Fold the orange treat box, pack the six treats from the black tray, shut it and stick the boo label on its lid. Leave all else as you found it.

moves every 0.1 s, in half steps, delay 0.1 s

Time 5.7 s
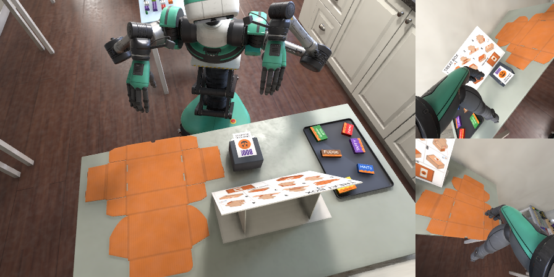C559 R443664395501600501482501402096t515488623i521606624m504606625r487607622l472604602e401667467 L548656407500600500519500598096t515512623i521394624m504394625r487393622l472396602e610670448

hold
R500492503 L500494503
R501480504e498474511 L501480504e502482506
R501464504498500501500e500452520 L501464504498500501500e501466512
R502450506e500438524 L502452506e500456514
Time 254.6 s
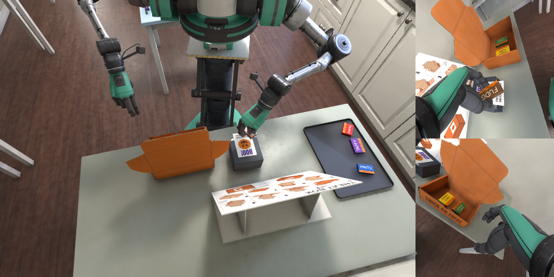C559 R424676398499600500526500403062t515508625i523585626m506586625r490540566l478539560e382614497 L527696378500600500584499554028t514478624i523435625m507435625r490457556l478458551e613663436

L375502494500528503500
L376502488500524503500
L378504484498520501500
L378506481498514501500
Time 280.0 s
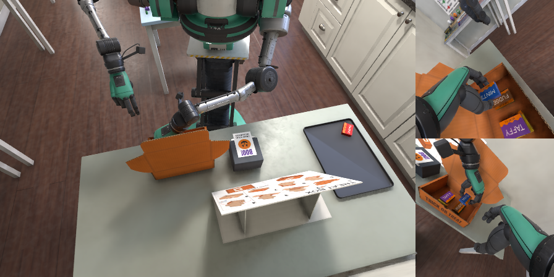C559 R424676398500600500526500403062t515508625i523585626m506586625r490540566l478539560e382614497 L455703367500600500598500520033t515480624i524432626m507431625r490457555l478458551e548666416

L502562499e506502501
L503548498e504502502
L503536500t501488498i499507498m499504499
L501522502t500495499i500503499m500502499
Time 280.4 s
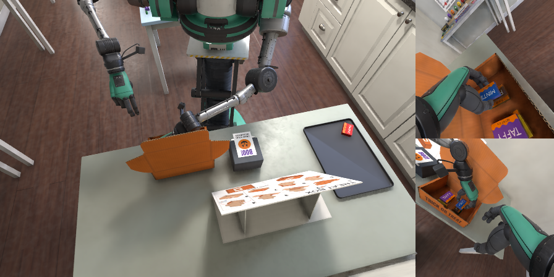C559 R424676398500600500526500403062t515508625i523585626m506586625r490540566l478539560e382614497 L455714366500600500598500520033t515480624i524432626m507431625r490457555l478458551e548667416

Lt500501500i500499500m501500500
Lt500501500m500499500
Lt500501500i500498500m500498500
Lt500502500i500498500m500497500
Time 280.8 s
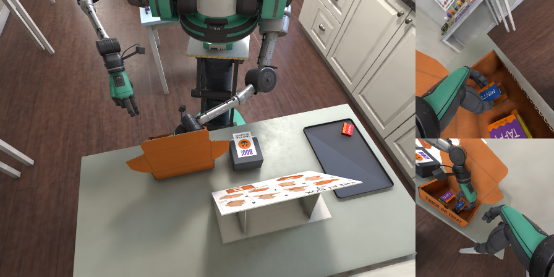C559 R424677398500600500526500403062t515508625i523585626m506586625r490540566l478539560e382614497 L455717366500600500598500520036t515482625i524431626m507430625r490457555l478458551e548668416

Lt500504500i500496500m500496500
Li500492500m500495500r500502504l500501504
Lt500501500i500494500l500501503
Lt500499500r500502507l501502506
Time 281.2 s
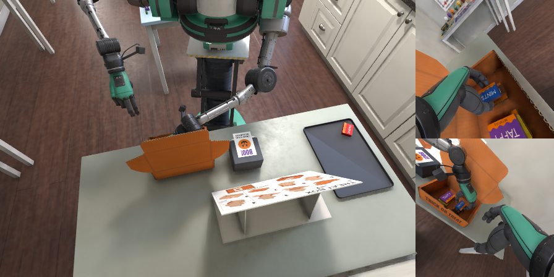C559 R424676398500600500526500403062t515508625i523585626m506586625r490540566l478539560e382614497 L455717366500600500598500520046t515485625i524424626m507425625r490458557l478459553e548668416

L500498500m500499501l501501502
L503462500r500500502l501502503
L506412501500498500500r500500502l501501503
L533406506500490500500r500500502
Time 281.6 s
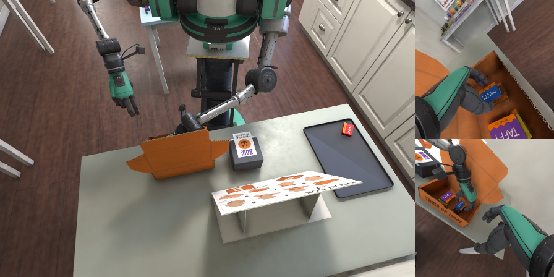C559 R424677398500600500526500403062t515508625i523585626m506586625r490540566l478539560e382614497 L455711366500600500598500520046t515484625i524423626m507423626r490459563l479461557e550666415

L573436516500482500500
L608466524502474499500r500500502
L627482527502470499500
L635488527502468499500
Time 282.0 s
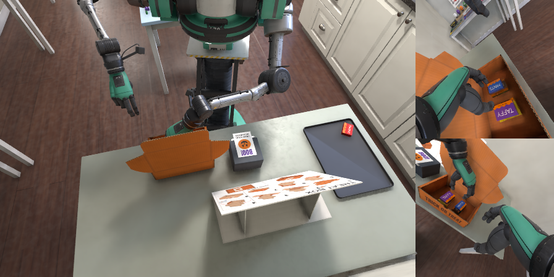C559 R424677398500600500526500403062t515508625i523585626m506586625r490540566l478539560e382614497 L472699370500600499594501535046t515484625i524423626m507423626r490459565l479461559e571671418

L636490528502466499500m500499500
L636492526502462499500t500503500i500497500m500496500
L637494523502458499500
L638496517503450498500
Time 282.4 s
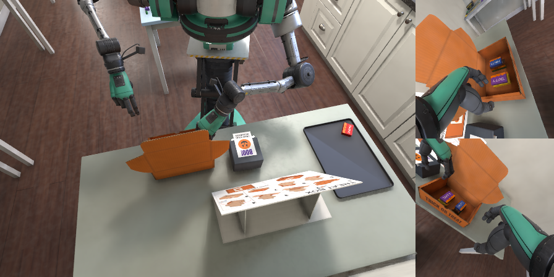C559 R424677398500600500526500403062t515508625i523585626m506586625r490540566l478539560e382614497 L502697376499600499581501559049t515485625i524421626m507421626r490459566l479461559e597672430

L639498509503442498500t500501500
L638500497502436499500
L636500484502432499500
L636500474502430499500
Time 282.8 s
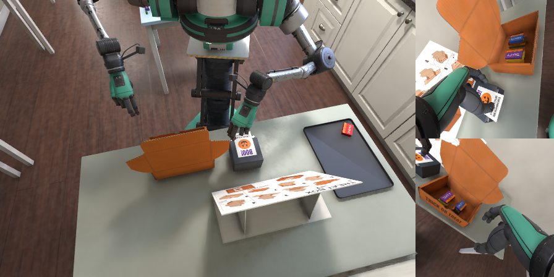C559 R424676398500600500526500403062t515508625i523585626m506586625r490540566l478539560e382614497 L532696377499600500547501588052t515487625i524420626m507419626r490459566l479461559e616666445

L638500470500430497500
L641502478500432497500
L642506489500436497500e553430543
L628508500500448497500e550418538
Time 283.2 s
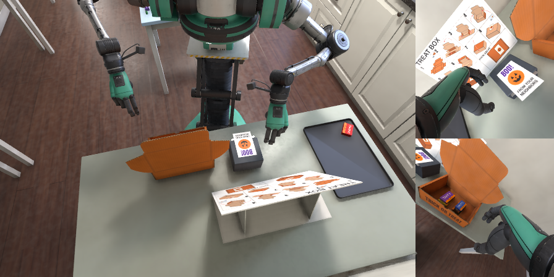C559 R424677398500600500526500403062t515508625i523585626m506586625r490540566l478539560e382614497 L562697373499600500498500600052t515487624i524420626m507419626r490459566l479461559e628653455

L603510510500462497500e543408529
L584510514500470500500e526440533
L582510518500470500500e505516563
L601516531500464500500e487564595
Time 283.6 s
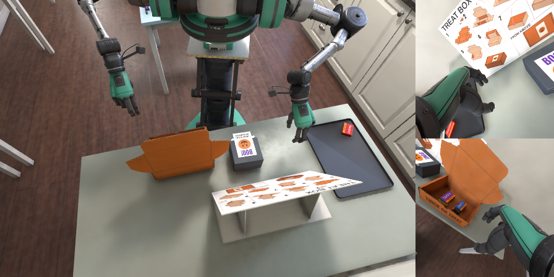C559 R424677398500600500526500403062t515508625i523585626m506586625r490540566l478539560e382614497 L581698375499600500472500596052t515487624i524420626m507419626r490459566l479461559e634641461

L621522546500460497500e477562610
L623524555500458497500e473544603
L619526553500458497500e473528586
L621526539500458497500e477520561
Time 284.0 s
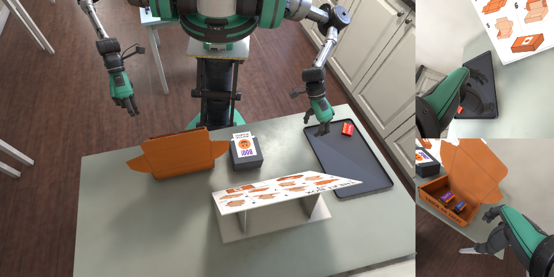C559 R424676398500600500526500403062t515508625i523585626m506586625r490540566l478539560e382614497 L608703386499600499443500582052t515487625i524420626m507419626r490459566l479461559e628654487

L625526526502456499500e481516536
L627526520502456499500e487514519
L627524520500458497500e491510509
L628526521500458497500e494510499
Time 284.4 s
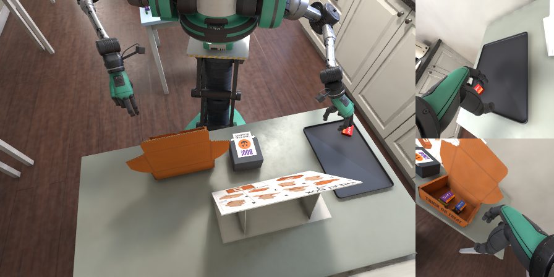C559 R424676398500600500526500403062t515508625i523585626m506586625r490540566l478539560e382614497 L631708391499600500422500563052t515487625i524420626m507419626r490459566l479461559e625657492

L607520519502464499500e497508495
L560510511
L518504504500494497500
hold
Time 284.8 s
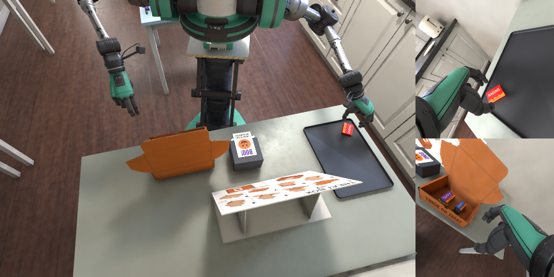C559 R424676398500600500526500403062t515508625i523585626m506586625r490540566l478539560e382614497 L653712396499600500410499543052t515487625i524420626m507419626r490459566l479461559e624658492

hold
L505536497
L511568495500498500500
L508572497e496512488
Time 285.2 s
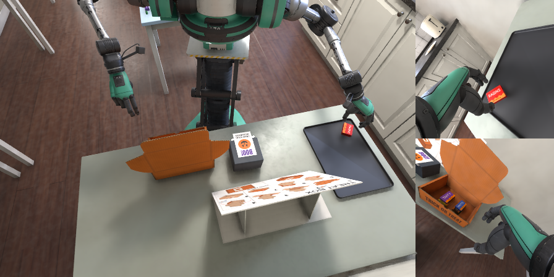C559 R424676398500600500526500403062t515508625i523585626m506586625r490540566l478539560e382614497 L653715395500600500410500543052t515487625i524420626m507419626r490459566l479461559e624659491

L502558499t500497500i499504500m500504500
L500532500t500495500i499506500m500506500
Lt500495500
Lt500495500i500506500m500506500
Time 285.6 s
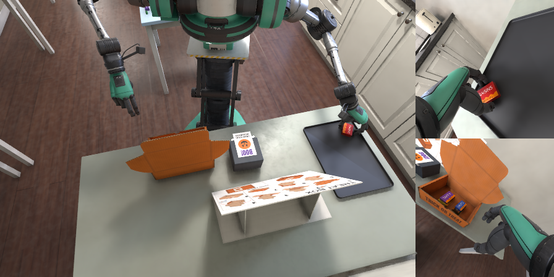C559 R424676398500600500526500403062t515508625i523585626m506586625r490540566l478539560e382614497 L654727394500600500409500542047t515485625i523424626m507424626r490459566l479461559e623661489

Lt500495500i500507500m500506500
Li500507500m500506500
Lt500495500i500507500m500506500
Lt500499499i500508499m500501499
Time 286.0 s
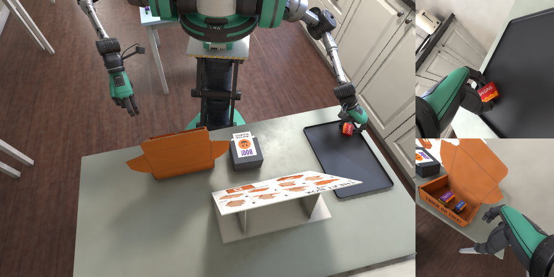C559 R424676398500600500526500403062t515508625i523585626m506586625r490540566l478539560e382614497 L654727394500600500409500542038t515483625i523430626m507430626r490459566l479461559e623661489

L500506503t500497499i500503499m500502499
Lt501492499i500504499m500503499r500500499
L500506503501500502500t501486498i499505498m499505498r500500497l500499498
Lt501485498i499507498m499506498l501500497
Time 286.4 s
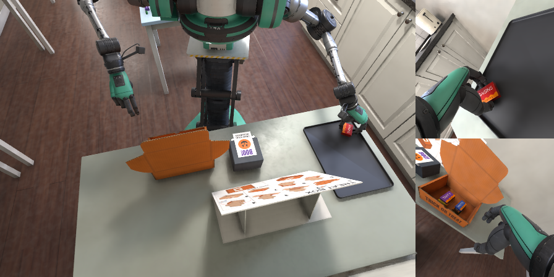C559 R424677398500600500526500403062t515508625i523585626m506586625r490540566l478539560e382614497 L654727394500600500409500542036t515483624i524432626m507431625r490459565l479461559e623661489

L500496503r500500497l501500497
L498454501t501487498r500500497l501499497
L490410497500504500500l500500498
L458408493500516500500r500500497l500500498e512476513
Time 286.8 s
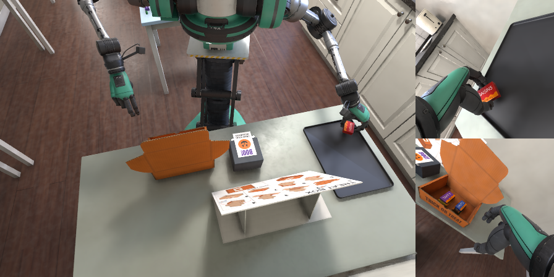C559 R424676398500600500526500403062t515508625i523585626m506586625r490540566l478539560e382614497 L654720395500600500409500542035t515482624i524432625m506432625r490459561l479461555e623661490

L426430489500526500500l500500498e510480510
L396454486501536502500r500499497l500499498e506486505
L378470481501544502500e506488501
L370480480501548502500e510486490
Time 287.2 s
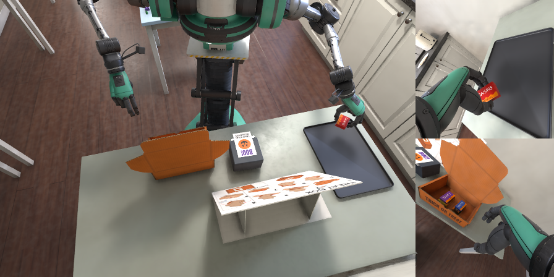C559 R424676398500600500526500403062t515508625i523585626m506586625r490540566l478539560e382614497 L633706391500600500423500564035t515482624i524432625m506432625r490459558l479460553e625656492

L370480480501548502500r500499498l500499499e514486478
L373480470501548502500e520482456
L378478460500548500500e526472433
L377478452501548502500
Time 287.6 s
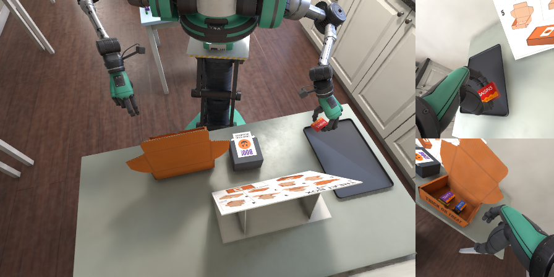C559 R424676398500600500526500403062t515508625i523585626m506586625r490540566l478539560e382614497 L609702385500600500447500585035t515482624i524432625m506432625r490458556l478459552e628653487

L380478453501546502500
L400482466500538503500
L422488480500528503500e512444430
L434490486500524503500e506450439
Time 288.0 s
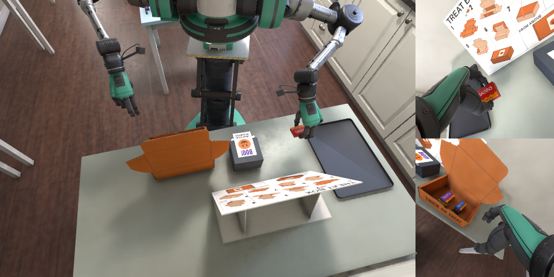C559 R424677398500600500526500403062t515508625i523585626m506586625r490540566l478539560e382614496 L584699375500600500477500597035t515482624i524432625m506432625r490458556l478459551e634640464

L437490488498524501500e494494457
L414492490498534501500e476560470
L383492495501548502500
L367494507501560502500
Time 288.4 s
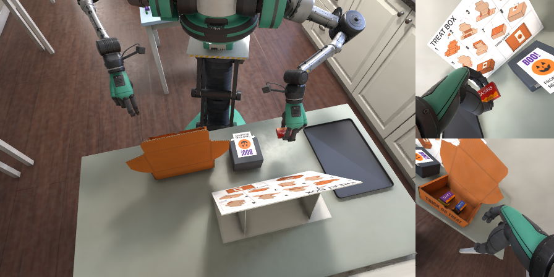C559 R424676398499600500526500403062t515508625i523585626m506586625r490540566l478539560e382614497 L568697373500600500498500600035t515482624i524432625m506432625r490458556l478459551e632644457

L364496519498564501500
L365498525498566501500
L369500527501566502500
L371500519501566502500
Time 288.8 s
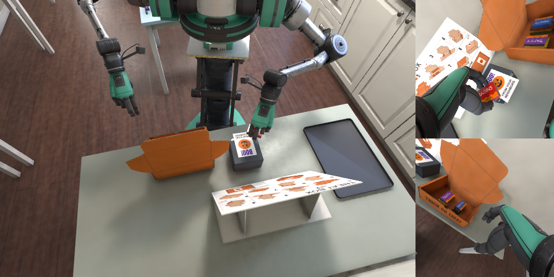C559 R424676398500600500526500403062t515508625i523585626m506586625r490540566l478539560e382614497 L535696377501600500551499586035t515482624i524432625m506432625r490458556l478459551e617663444

L371502506500564503500
L373504495500560503500
L374506489501556502500
L375508484501550502500
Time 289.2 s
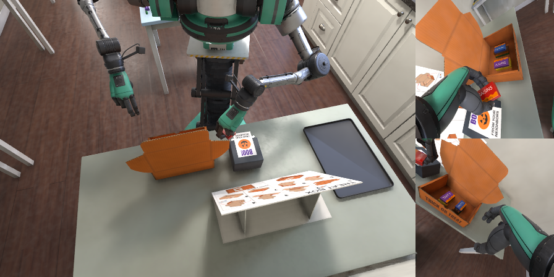C559 R424676398499600500526500403062t515508625i523585626m506586625r490540566l478539560e382614496 L510697377501600500581499558035t515482624i524432625m506432625r490458556l478459551e604670433

L377510480500544503500
L379512478500540503500
L382512476501538502500
L418510482501526502500
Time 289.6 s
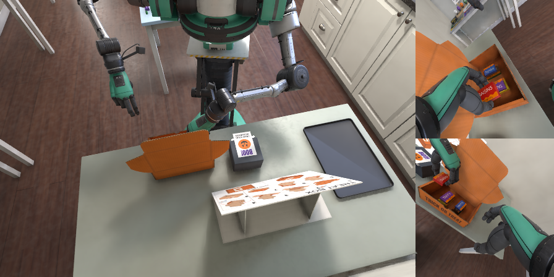C559 R424676398499600500526500403062t515508625i523585626m506586625r490540566l478539560e382614496 L482699373501600500596499527035t515482624i524432625m506432625r490458556l478459551e580670419

L467504492
L497502500500500503500
hold
hold
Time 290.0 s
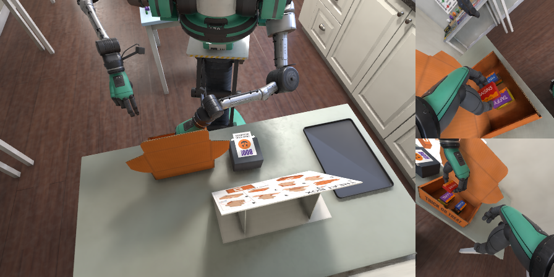C559 R424676398500600500526500403062t515508625i523585626m506586625r490540566l478539560e382614497 L475699371500600500598500519035t515482624i524432625m506432625r490458556l478459551e570668416

hold
hold
L502502499
hold
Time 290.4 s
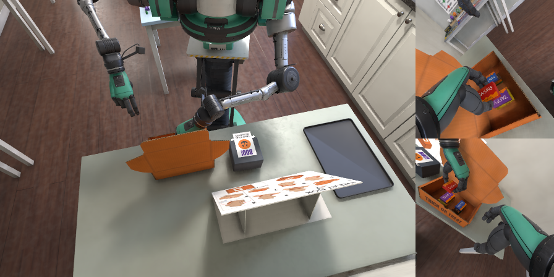C559 R424677398500600500526500403062t515508625i523585626m506586625r490540566l478539560e382614497 L475700371500600500598500520035t515482624i524432625m506432625r490458556l478459551e570669416

hold
hold
hold
L500530500
L503560500
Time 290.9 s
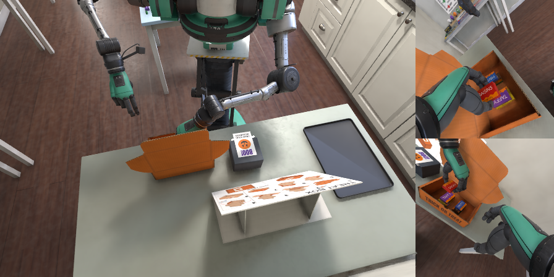C559 R424676398500600500526500403062t515508625i523585626m506586625r490540566l478539560e382614497 L475700371500600500598500520035t515482624i524432625m506432625r490458556l478459551e570669416

L503566500
L502556499
L500544500
L501532502t500490499i499505499m501504499r500499499l500499500
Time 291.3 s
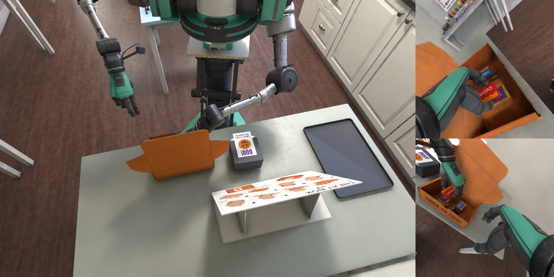C559 R424676398500600500526500403062t515508625i523585626m506586625r490540566l478539560e382614497 L475714371500600500598500520035t515482624i524432625m506432625r490458556l478459551e569673419

L501516502t500497500i500502500m500501500r500499500l500499500
Lt500501500i500499500m500499500r500501500l500501500
Lt500501500i500499500m499499500r500501500l500501500
Lt500502500i500498500m500498500
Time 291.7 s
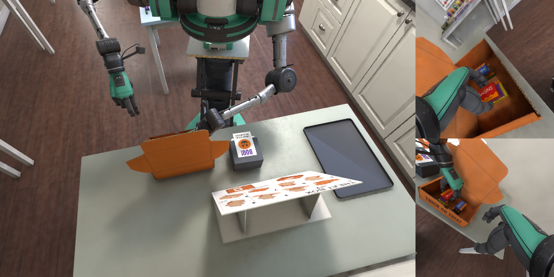C559 R424676398500600500526500403062t515508625i523585626m506586625r490540566l478539560e382614497 L475717371500600500598500520038t514484624i524431626m506430625r490458556l478459551e569673420

Lt500502500i500497500m500498500
Lt500505500i500493500m500493500r500500502l501500501
Lt501503500i500492500m500493500r500501504l501502503
Lt501500500m500494500l501501505
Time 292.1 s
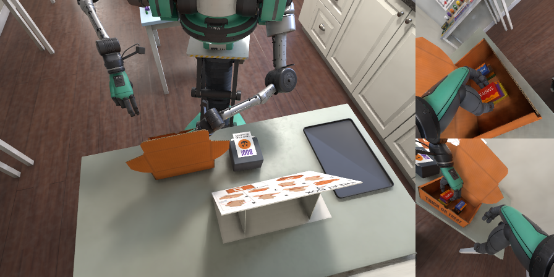C559 R424676398500600500526500403062t515508625i523585626m506586625r490540566l478539560e382614497 L475717371500600500598500520044t514486624i524427626m506427625r490458556l478459551e569673420

Lt501497500r500501506
L500492500t500497500l500500502
L500450500500498500500r500500504l500500502
L503406500500494500500t500497500i500503500m500503500r500500503l500500503
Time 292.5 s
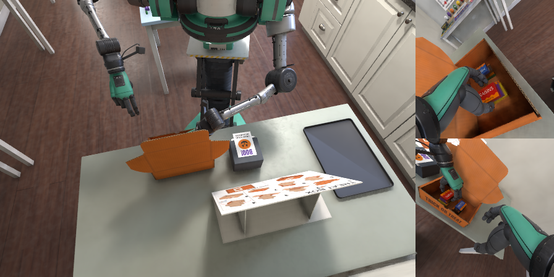C559 R424677398500600500526500403062t515508625i523585626m506586625r490540566l478539560e382614497 L475717371500600500598500520049t515486624i524421626m506422625r490460563l478460556e569673420

L518394504497478502500t500495500i500506500m500505500
L536402509496458505500t500495500m500505500
L550412516496442508500t500499500i500501500m500501500
L557420518496434508500t500494499i500503499m500503499r500500499l501500500
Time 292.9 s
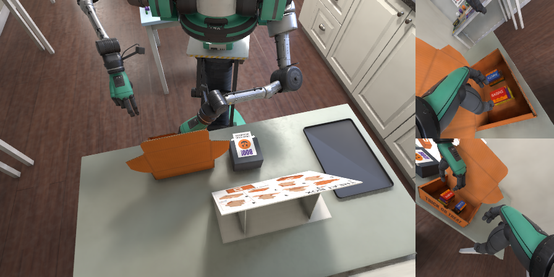C559 R424677398500600500526500403062t515508625i523585626m506586625r490540566l478539560e382614497 L479696372498600498593502536040t515481625i524426626m506426625r490460566l478461559e575671418

L557422518495430506500t500499500i500501500m500501500r499500500
L556422516495428506500t500498500i500502500m500502500e517500503
L558422515493428507500t500494499i500503499m500504499r500500498l500500499
L555426515495434506500t499500500i500499500m501500500r500500501l500500501
